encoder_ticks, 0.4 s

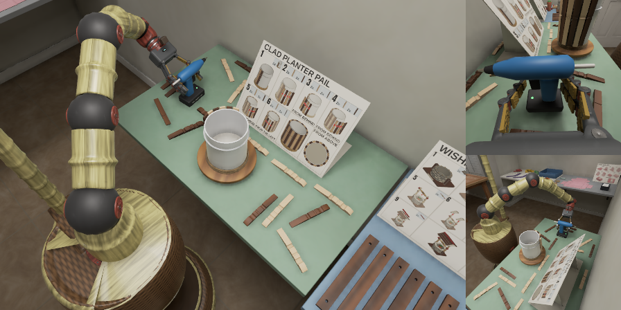R joints -45 57 3 69 -43 96 -37, 591 298 85, 10 -87 -49, -99 -11 -1, 80. Torso joints 127. Base. Camera 23 -472 1001, 40 38 -83, 69 -72 0
1534,2701,2078,2831,1558,3144,1627,80,127,0,0,2048

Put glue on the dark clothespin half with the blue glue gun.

1534,2700,2079,2832,1558,3144,1628,62,127,0,0,2048
